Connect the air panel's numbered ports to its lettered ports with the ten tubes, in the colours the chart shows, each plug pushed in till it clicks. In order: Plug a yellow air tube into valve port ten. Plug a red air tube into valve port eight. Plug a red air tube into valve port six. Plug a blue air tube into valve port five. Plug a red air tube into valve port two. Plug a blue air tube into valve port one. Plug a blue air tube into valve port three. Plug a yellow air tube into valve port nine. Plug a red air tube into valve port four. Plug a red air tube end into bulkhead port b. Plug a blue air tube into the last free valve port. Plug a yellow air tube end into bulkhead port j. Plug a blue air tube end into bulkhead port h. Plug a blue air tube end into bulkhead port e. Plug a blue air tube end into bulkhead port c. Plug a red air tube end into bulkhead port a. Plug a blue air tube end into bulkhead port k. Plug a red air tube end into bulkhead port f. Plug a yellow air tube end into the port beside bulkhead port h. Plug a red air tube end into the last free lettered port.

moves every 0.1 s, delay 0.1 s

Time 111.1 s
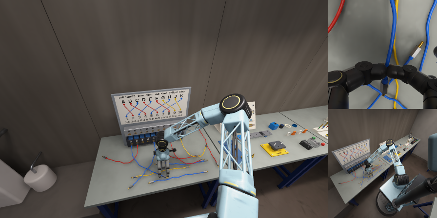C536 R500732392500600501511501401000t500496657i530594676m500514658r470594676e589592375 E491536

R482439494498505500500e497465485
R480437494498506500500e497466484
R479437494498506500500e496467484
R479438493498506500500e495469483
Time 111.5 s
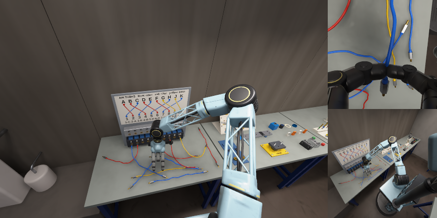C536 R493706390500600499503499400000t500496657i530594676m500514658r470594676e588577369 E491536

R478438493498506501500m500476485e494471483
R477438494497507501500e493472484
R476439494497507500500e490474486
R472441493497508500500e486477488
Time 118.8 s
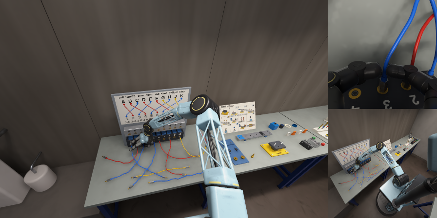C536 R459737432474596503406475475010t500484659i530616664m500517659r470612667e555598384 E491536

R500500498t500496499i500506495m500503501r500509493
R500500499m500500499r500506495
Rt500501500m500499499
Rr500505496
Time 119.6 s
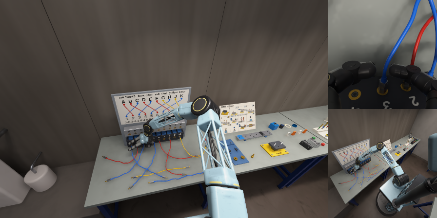C536 R460737432474597503406475475019t500478658i530624657m500520660r470625657e557599385 E491536

Re519520503
Re518522503
Re518526503
Re518526502
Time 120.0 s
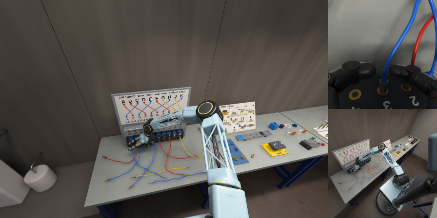C536 R460737432474597502406476475019t500478658i530624657m500520660r470625657e565608386 E491536

Re518526501
Re515527501
R501500500
hold
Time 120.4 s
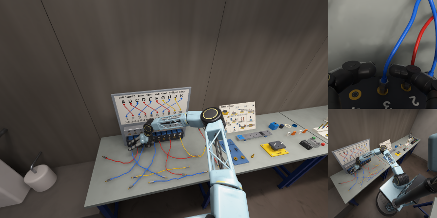C536 R459737431474597502406475475019t500478658i530624657m500520660r470625657e572619387 E491536

hold
hold
hold
R502493497500501500500
R506486493500503500500e508488497
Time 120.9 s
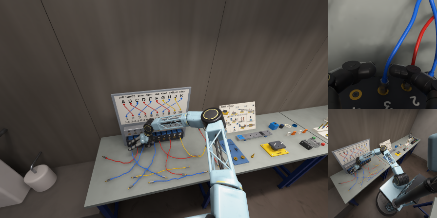C536 R460737431474597502406475475019t500478658i530624657m500520660r470625657e573620386 E491536

R519479485500509499500e516474493
R533477478499517497500e523461488
R545482473498523496500e526455484
R552491472498527496500e526458482
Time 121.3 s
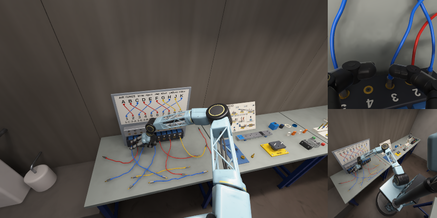C536 R467729426477597506403477489019t500478658i530624657m500520660r470625657e579609383 E491536

R557499472497530496500e525462481
R559501472496532496500e522467481
R560501473495533495500e523469480
R560500473495534495500e522473480
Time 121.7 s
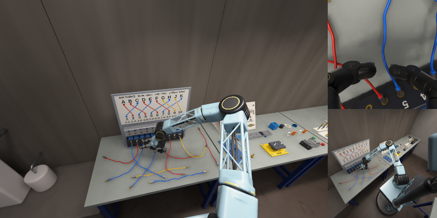C536 R491727414486598511407483532019t500478658i530624657m500520660r470625657e590592375 E491536

R560498474494534496500e524477479
R560497474494534497500e526478477
R560496475494535498500e528479474
R560496475494535498500e529481472
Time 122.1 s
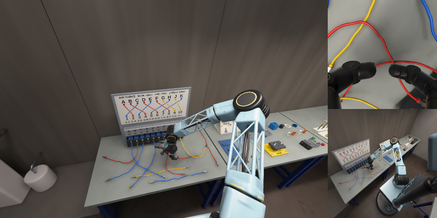C536 R517727402496600509434491574019t500478658i530624657m500520660r470625657e601581365 E491536

R554495478494532499500e528484473
R547495481494528500500e525487475
R534497487495520500500e518491481
R521498492497512500500e511496488
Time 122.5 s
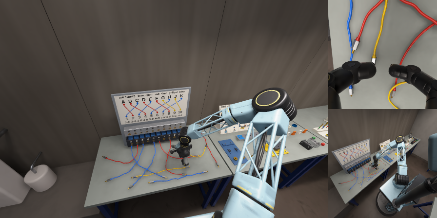C536 R540724393500600502476498597019t500478658i530624657m500520660r470625657e613573353 E491536

R510499496498506499500
hold
hold
hold
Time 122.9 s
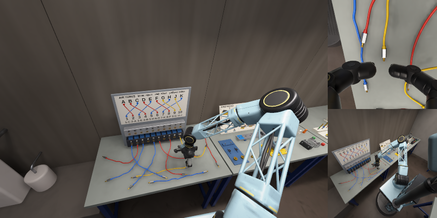C536 R546724390500600499488501599019t500478658i530624657m500520660r470625657e616572350 E491536

R498506501
R496514501
R493527501e496521517
R491538500e496528522
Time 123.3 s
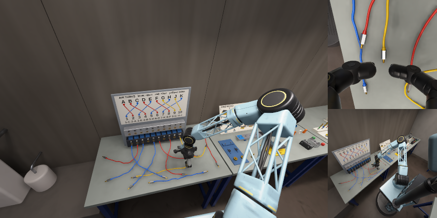C536 R545727390500600499488501599019t500478658i530624657m500520660r470625657e615574352 E491536

R492542500501499501500e493532523
R493541500e493531521
R495534500e494528517
R497527500e496522512
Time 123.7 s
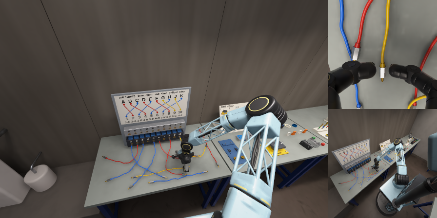C536 R542744390500600499487501599019t500478658i530624657m500520660r470625657e613587362 E491536

R498518500e496515508
R500511500e499509504
hold
hold
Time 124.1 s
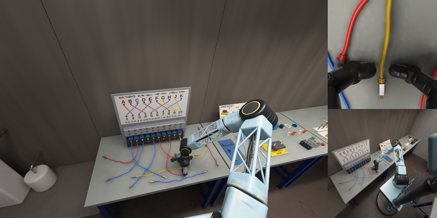C536 R541752390500600499487500599018t500478657i530624657m500520659r470625657e612594366 E491536

Rt500501501m500499501
Rt500504501m500496501
hold
Rm500495500
Rt500503500m500495500
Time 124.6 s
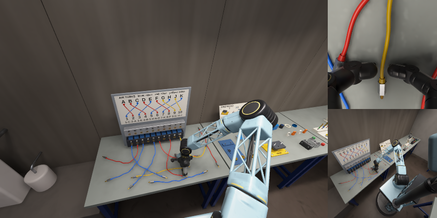C536 R541752391500600500487500599013t500481657i530624657m500517660r470625657e612594366 E491536

R500502500t500503500m500495500
Rm500496500
Rt500503501m500496501
Rt500503501m500496501
